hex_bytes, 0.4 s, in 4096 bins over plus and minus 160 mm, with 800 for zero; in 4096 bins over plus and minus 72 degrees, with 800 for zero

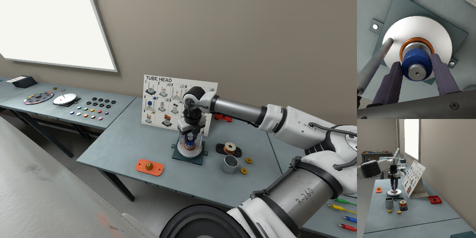R 55 451 354, 0 100 -1, 90 0 43, 41. Base. Camera 546, 0 68 74, 100 0 0

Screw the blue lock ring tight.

7FB7F78017FB7FD5D37D3800800800
